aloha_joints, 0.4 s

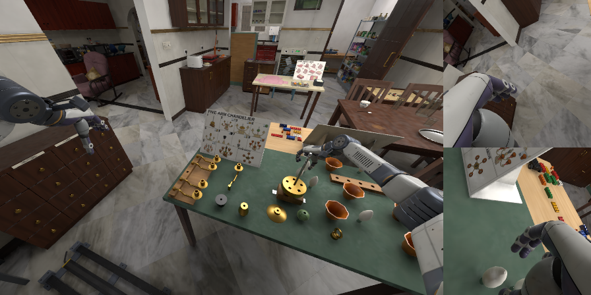R joints 63 49 -65 48 98 -51 -41, 685 -441 907, 0 0 -100, 88 47 0, 52, tips 15 13 124, 24 80 125, 6 80 125, -10 40 66, -21 39 60. L joints 66 76 -42 110 66 -81 38, 541 420 1178, 9 1 -100, -98 -17 -9, 96, tips 15 12 123, 21 -106 124, 4 -106 125, -13 -107 122, -28 -104 102. Torso joints 754. Base. Head 0 40. Camera 136 0 1476, 77 0 -64, 0 -100 0
[1.148, 1.334, -0.741, 1.926, 1.153, -1.418, 0.670, 1.00, 0.015, 0.012, 0.123, 0.021, -0.106, 0.124, 0.004, -0.106, 0.125, -0.013, -0.107, 0.122, -0.028, -0.104, 0.102, 1.103, 0.850, -1.139, 0.845, 1.708, -0.894, -0.708, 0.54, 0.015, 0.013, 0.124, 0.024, 0.080, 0.125, 0.006, 0.080, 0.125, -0.010, 0.040, 0.066, -0.021, 0.039, 0.060, 0.754, 0.000, 0.000, 0.000, -0.002, 0.693]

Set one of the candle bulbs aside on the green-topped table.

[1.148, 1.334, -0.741, 1.926, 1.153, -1.417, 0.670, 1.00, 0.015, 0.012, 0.123, 0.021, -0.106, 0.124, 0.004, -0.106, 0.125, -0.013, -0.107, 0.122, -0.028, -0.104, 0.102, 1.088, 0.841, -1.133, 0.832, 1.709, -0.880, -0.722, 0.54, 0.015, 0.013, 0.124, 0.024, 0.080, 0.125, 0.006, 0.080, 0.125, -0.010, 0.040, 0.066, -0.021, 0.039, 0.060, 0.754, 0.000, 0.000, 0.000, -0.002, 0.693]
